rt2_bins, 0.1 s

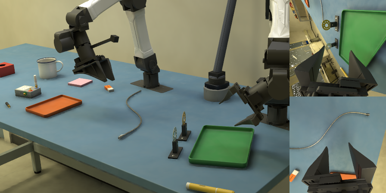R 349 -204 128, -1 48 -88, 86 45 24, 62. L 290 289 102, 49 -64 -59, -16 60 -78, 75. Camera 1336 1107 634, -62 -71 -34, -74 67 -6

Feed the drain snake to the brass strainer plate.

0 128 134 128 122 123 140 58 128 128 128 128 128 127 0
